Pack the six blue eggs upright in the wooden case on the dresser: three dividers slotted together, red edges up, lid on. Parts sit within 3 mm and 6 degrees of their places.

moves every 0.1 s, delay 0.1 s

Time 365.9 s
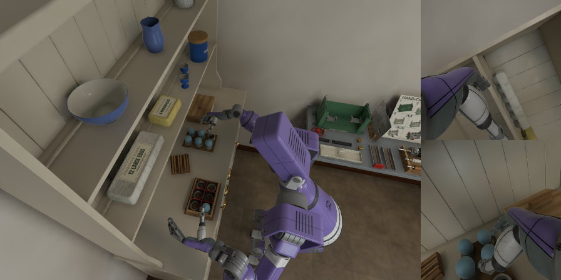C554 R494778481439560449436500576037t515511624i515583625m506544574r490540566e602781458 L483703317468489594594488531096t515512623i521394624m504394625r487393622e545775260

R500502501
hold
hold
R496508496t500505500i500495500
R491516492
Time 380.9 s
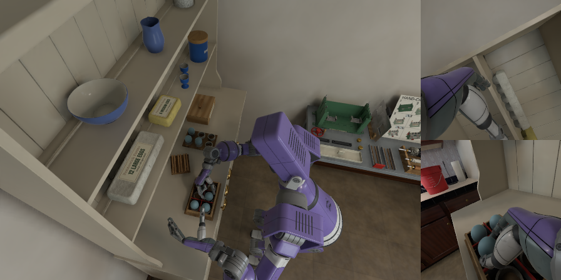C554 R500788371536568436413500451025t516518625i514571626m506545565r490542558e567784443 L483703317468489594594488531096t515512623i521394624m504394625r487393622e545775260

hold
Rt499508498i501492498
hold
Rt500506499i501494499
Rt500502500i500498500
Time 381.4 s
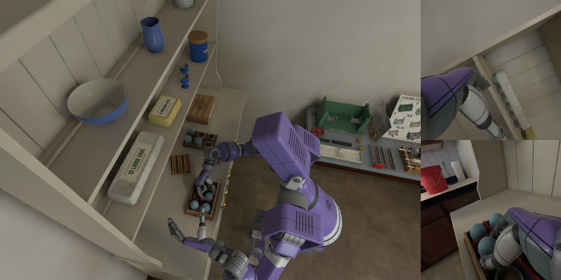C554 R500789371535568436413500451025t516518624i515571625m506545565r490542558e567784443 L483703316468489594594488531096t515512623i521394624m504394625r487393622e545775260

Rt500500501i500501500
Rt500499500i500502500
Rt500498500i500503500
Rt500497500i500503500
Rt499496500i499505500
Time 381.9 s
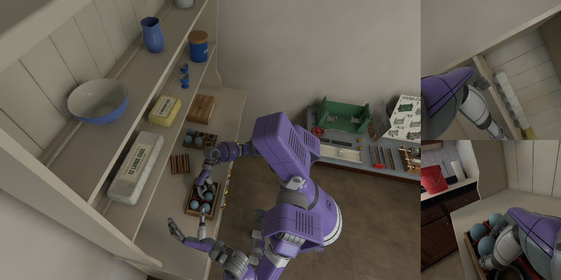C554 R500789371535568436413500451027t517516625i515572625m506545565r490542558e567784443 L483703317468489594594488531096t515512623i521394624m504394625r487393622e545775260

Rt499495500i499505500
Ri499506500
Rt499495500
Rt498495500i499507501
hold
Ri498507501
Rt497496500i498507500
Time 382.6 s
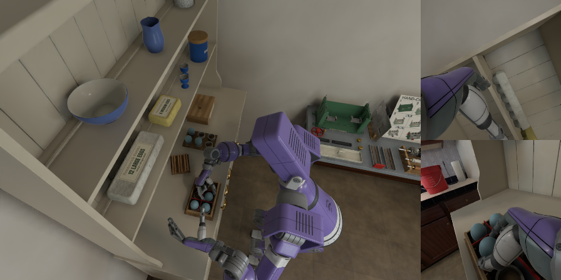C554 R500789371535568436413500451031t517514625i515575626m506545565r490542558e567784443 L483703316468489594594488531096t515512623i521394624m504394625r487393622e545775260

hold
R499501501t497494499i499510499m500500501r500500501
R499494501t496491499i499515499m500499505r500499504
R498485503500501500500i499516499m500500506r500498506
R494480510500503500500t495493499i499514499m500500506r500499505
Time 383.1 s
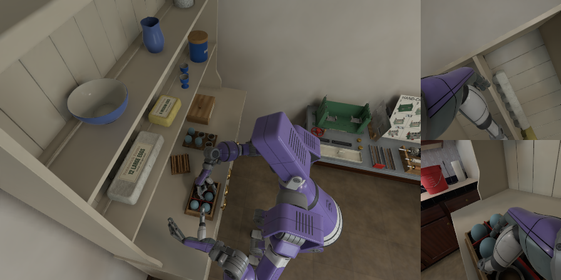C554 R500786372535568436412500452043t514507624i514586625m506544569r490541561e566783443 L483703317468489594594488531096t515512623i521394624m504394625r487393622e545775260

R489480520499507500500t499501500i500501500m500500504r500499504
R483486534499512500500t502506501i501493501m500499503
R478492545498516500500i501492501
R474496551498518500500m500500501r500500501
R473496552498519501500
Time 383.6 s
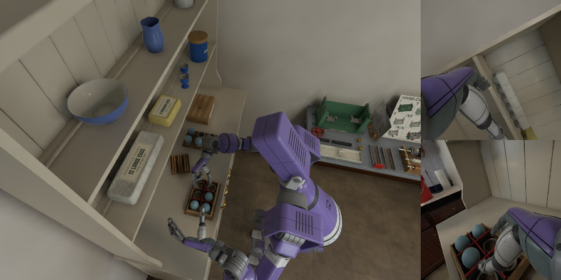C554 R490780389521567429404499472037t515511625i515583625m506543574r490540566e569779450 L483703317468489594594488531096t515512623i521394624m504394625r487393622e545775260

R474496551499518501500
R475497551499518500500
R476496551498519500500
R477496553498520500500
R482496551498520501500
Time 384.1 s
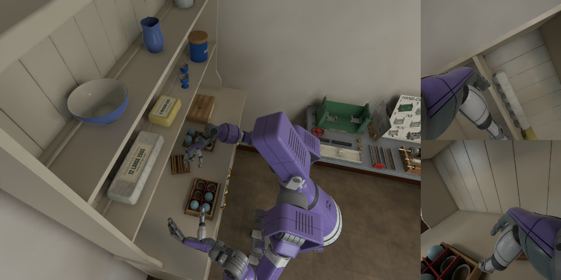C554 R478777413498565424400498501037t515511625i515583626m506544574r490540566e571777454 L483703316468489594594488531096t515512623i521394624m504394625r487393622e545775260

R487496552499520501500
R493496553499519500500
R498495555499518500500
R503495557499518501500
R508495556498518501500
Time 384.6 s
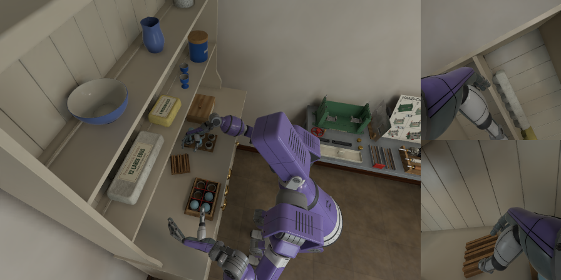C554 R472775443470563428407498537037t515511625i515583626m506544574r490540566e579774461 L483703317468489594594488531096t515512623i521394624m504394625r487393622e545775260

R512494556498519500500e522498509
R514495554499519500500
R514497550499519500500
R512500545498519500500
R507507543498517500500
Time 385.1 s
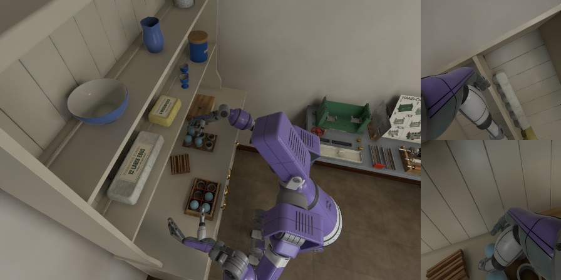C554 R478773470448560439424499565037t515511625i515583626m506544574r490540566e589772465 L483703317468489594594488531096t515512623i521394624m504394625r487393622e545775260

R504513543499514500500
R500516534500510500500
R499514522500508500500
R499509510
hold
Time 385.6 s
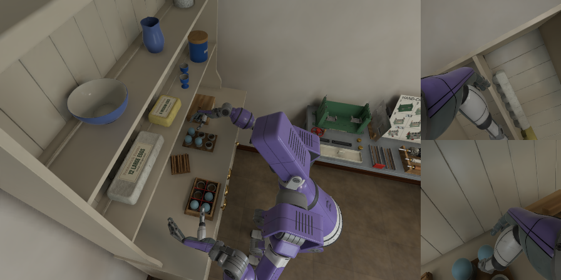C554 R478779485438559449436500577037t515511625i515582626m506544574r490540566e591773464 L483703317468489594594488531096t515512623i521394624m504394625r487393622e545775260

hold
hold
R495508496t500503500i500495500
R490516492
R488520490500501501500t500503500i500495500
R490518492t500503500i500495500
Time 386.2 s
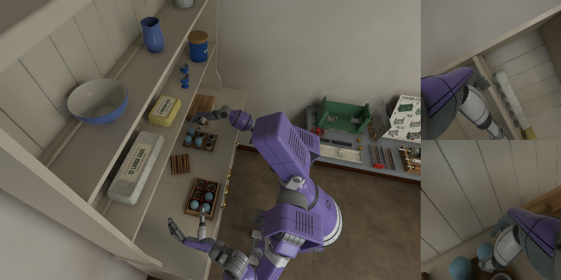C554 R475784483438559449437500577032t515514625i515578626m506544574r490540566e589776462 L483703317468489594594488531096t515512623i521394624m504394625r487393622e545775260

R494512495500500500500t500504500i500495500
R497506498t500504500i500494500
Rt500505500i500494500
R499501499t500505500i500499500
Rt500502499i500497499
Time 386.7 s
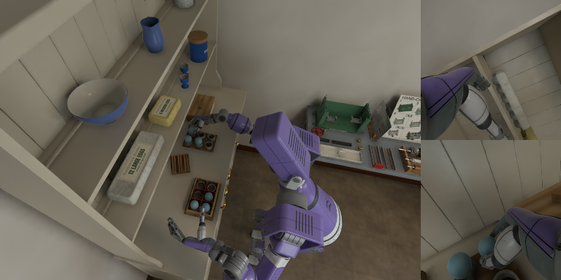C554 R473787482437559449437500577025t515518625i515573626m506544574r490540566e587777460 L483703317468489594594488531096t515512623i521394624m504394625r487393622e545775260

Rt500506499i501492499m500500499r500500499
R500499500t500507498i501490498m500500497r500500497
R500492500
R500483499m500500497r500500497
R499474498m500500497r500500497
R499470496t502508499i501493499m500500497r500500497
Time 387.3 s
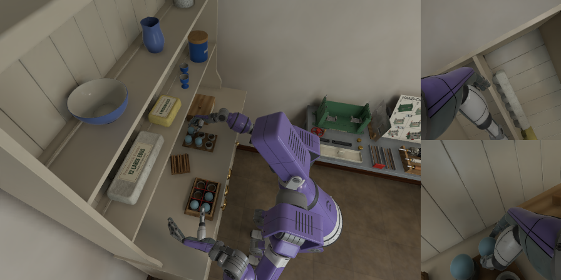C554 R473783481438559449437500577024t514518624i515571625m507544570r490540562e587775462 L483703317468489594594488531096t515512623i521394624m504394625r487393622e545775260

R496469489
R493471482500498500500m500500497r500501498
R491481476500491500500
R489488472500485500500
R485496464500482500500t500508499m500501498r500501498
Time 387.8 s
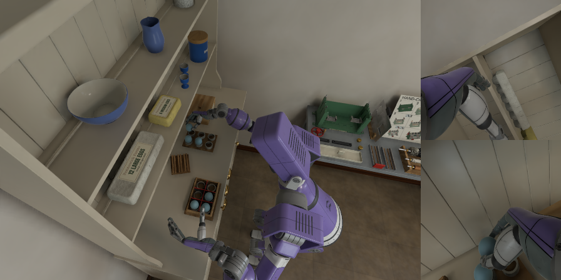C554 R471771475440559446433500575024t515518624i515571625m507544566r490541559e583773463 L483703316468489594594488531096t515512623i521394624m504394625r487393622e545775260

R482500455500481500500
R482502449500481500500
R483502446500480500500
R488503446500480500500
R493503444499480500500
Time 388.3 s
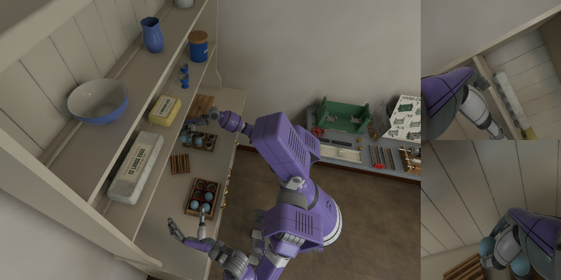C554 R463770448463560428411500545024t515519624i515571625m507545564r490542557e569772458 L483703317468489594594488531096t515512623i521394624m504394625r487393622e545775260

R500503449500481500500
R504502451500481500500
R509501452500481500500
R513502452499481500500
R518503450499480500500
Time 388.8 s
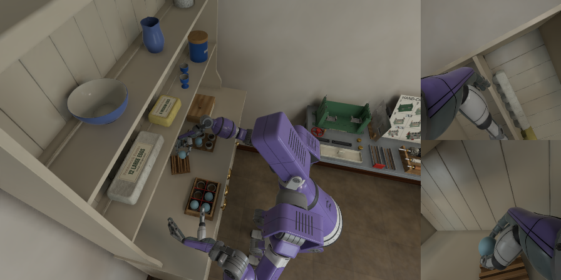C554 R465772422489559420401500513024t515519624i515571625m507545564r490542557e563773452 L483703317468489594594488531096t515512623i521394624m504394625r487393622e545775260

R522502449500480500500
R524502448500480500500
R524502449500480500500
R523503449500480500500
R522502450500480500500
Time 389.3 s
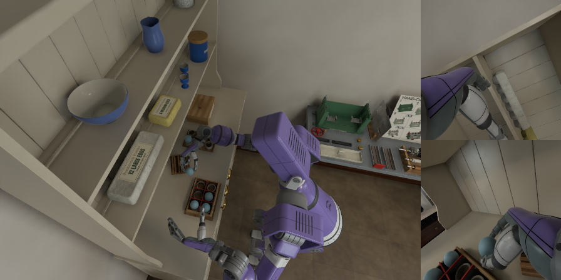C554 R478773396517559422402500478024t515519624i515571625m507545564r490542557e560777446 L483703317468489594594488531096t515512623i521394624m504394625r487393622e545775260

R518504457500482500500
R514506463499485499500
R508509473499489499500
R504510480500492500500
R501507489
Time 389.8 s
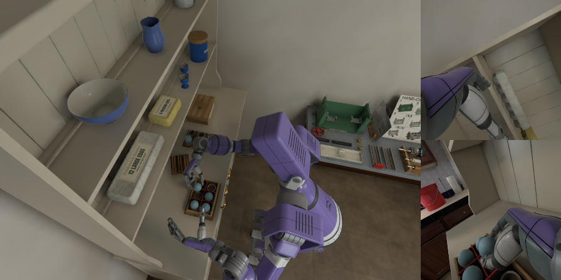C554 R486776377538559429412500453024t515519624i515571625m507545564r490542557e555778439 L483703316468489594594488531096t515512623i521394624m504394625r487393622e545775260

hold
hold
Rt502508499
hold
hold
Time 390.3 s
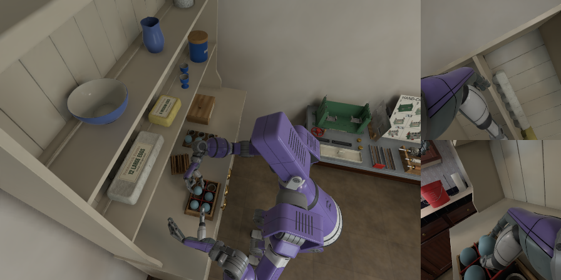C554 R486777375539559430413500451024t515519624i515571625m507545564r490542557e555778438 L483703317468489594594488531096t515512623i521394624m504394625r487393622e545775260

R499507500
R497515500
R498522500
R499524500
R500521500
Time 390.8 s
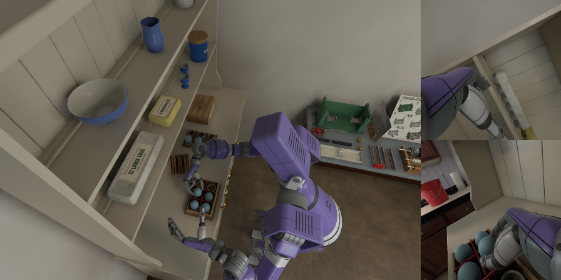C554 R485785375539559429413500451024t516519624i515571625m507545564r490542557e556780437 L483703317468489594594488531096t515512623i521394624m504394625r487393622e545775260

R500514500
R500507500
hold
Rt499507499
hold
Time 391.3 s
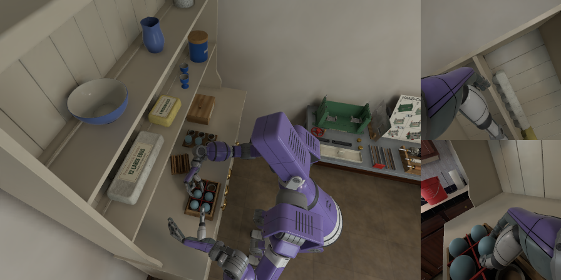C554 R485789375539559429413500452024t516519624i515571625m507545564r490542557e557781436 L483703317468489594594488531096t515512623i521394624m504394625r487393622e545775260

Rt499506500i500494499
Rt500502500i500498500
Rt500499500i500501500
Ri500501500
Rt500498500i500502500
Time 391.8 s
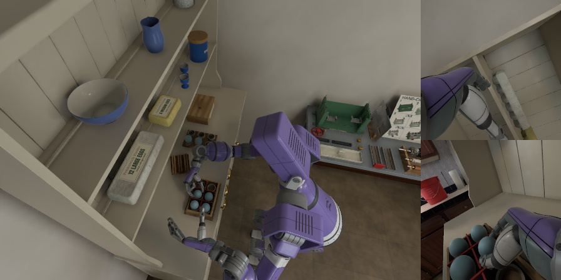C554 R485789375539559430413500452026t517518624i515573626m507545564r490542557e557781436 L483703317468489594594488531096t515512623i521394624m504394625r487393622e545775260

Rt500497500i500502500
hold
Rt500497500
hold
Rt499497500
hold
Rt499497500
Rt499496500
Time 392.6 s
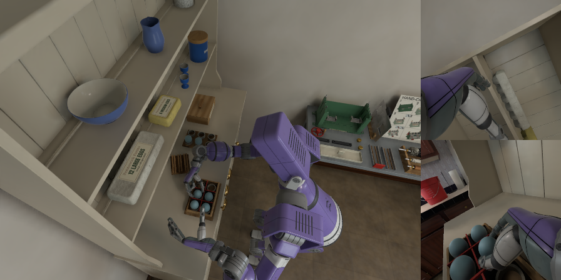C554 R485789375539559430413500452029t517516624i515575626m507545564r490542557e557781436 L483703316468489594594488531096t515512623i521394624m504394625r487393622e545775260

R500499500t499495500i501502500
R500492500t498490500i501507500m500499504r500499504
R500484502t497489500i500507500m500499507r500499505
R496479511500503500500m500499507r500499506
R491480522501508500500t499501500m500500505r500499505
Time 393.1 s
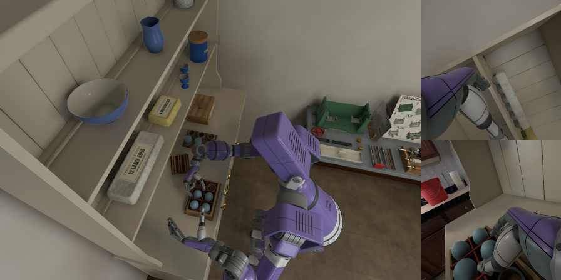C554 R485784376538559429412500453042t515505624i515582626m507543571r490541562e556780437 L483703316468489594594488531096t515512623i521394624m504394625r487393622e545775260

R485485537501513500500t500505500
R481491548501517500500t501505500m500500502r500500502
R479494555502519500500
R480495555502519500500t500502500
R482494554502519500500
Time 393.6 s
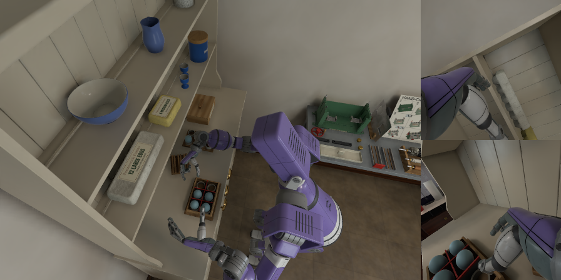C554 R475778400517561423402501479037t515511624i515582626m507543574r490540566e560776447 L483703317468489594594488531096t515512623i521394624m504394625r487393622e545775260

R486494554502520500500
R493494554502520500500
R501494554502520500500
R510493554502520500500
R518493553502520499500
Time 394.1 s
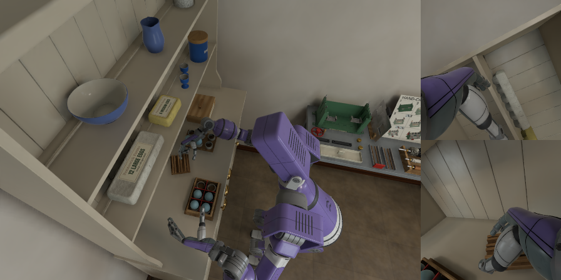C554 R472775427490564424401501514036t515511624i515582626m507543574r490540566e570774456 L483703317468489594594488531096t515512623i521394624m504394625r487393622e545775260

R526494551502520499500
R531494549502519500500
R531496545502519500500
R527498541502519500500
R522506540502517499500
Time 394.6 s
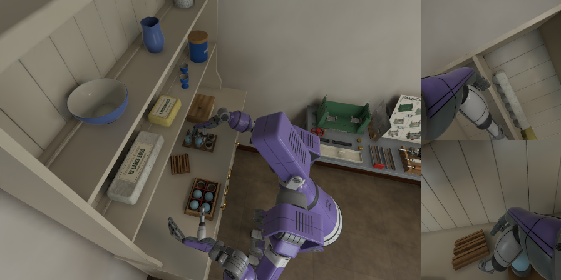C554 R485773452465566434412501547036t515511624i515582626m507543574r490540566e592772465 L483703317468489594594488531096t515512623i521394624m504394625r487393622e545776260

R516513539502514499500
R510516533501511500500
R505514522501508500500
R502509511
hold
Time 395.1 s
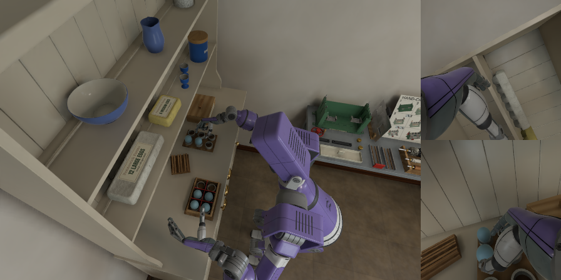C554 R489779466454568442422500562036t515511624i515582626m507543574r490540566e600773465 L483703317468489594594488531096t515512623i521394624m504394625r487393622e545775260

R499500500500501500500
hold
R500500500
R500501499t500502500i500498500
R496508496t500505500i500496500
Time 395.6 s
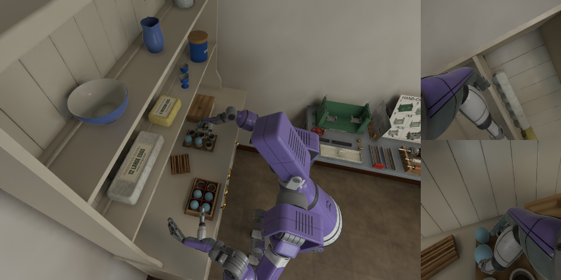C554 R489779466454568443422500563036t515512624i515582626m507543574r490540566e600773465 L483703317468489594594488531096t515512623i521394624m504394625r487393622e545775260

R492516491i500495500
R490520489t500504500i500495500
R492518490t500504500i500494500
R495512493i500494500
R498506497t500504500i500494500
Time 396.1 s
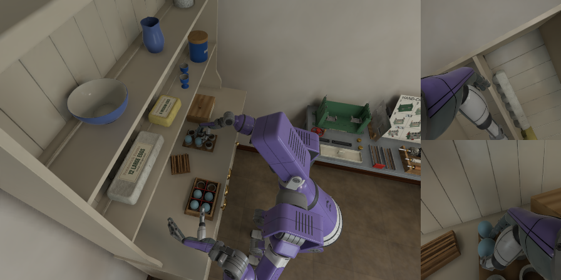C554 R485787462454568443422500563025t515518624i515573626m507543574r490540566e598777462 L483703317468489594594488531096t515512623i521394624m504394625r487393622e545775260

R499502499t500504500i500499500
Rt500503500i500495499
Rt500506499i501492498m500500497r500500497
hold
R500500499t500508499i501491499m500500497r500500497
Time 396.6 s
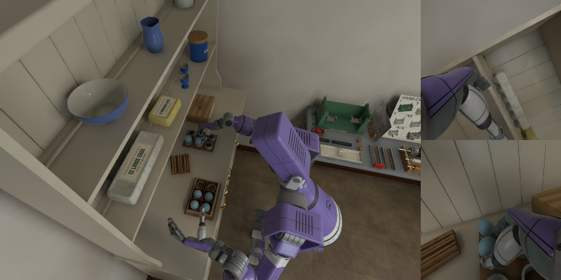C554 R485787462454568443422500563023t515519624i515571625m507543572r490540563e597777462 L483703317468489594594488531096t515512623i521394624m504394625r487393622e545775260

R500493499m500500497r500500497
R500484499m500500497
R501476495501498500500t501507499m500500497r500500497
R503473488501495500500
R505475475500489500500m500500497r500501498
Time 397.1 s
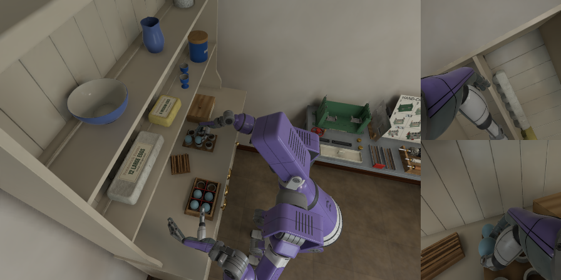C554 R486779459456568442420500560023t515519624i515571626m507543567r490540559e596774464 L483703317468489594594488531096t515512623i521394624m504394625r487393622e545775260

R508480464499484500500
R509481457500481500500
R510481455500480500500i501492498m500501499r500501499
R510481455500480500500
R510481455499479500500
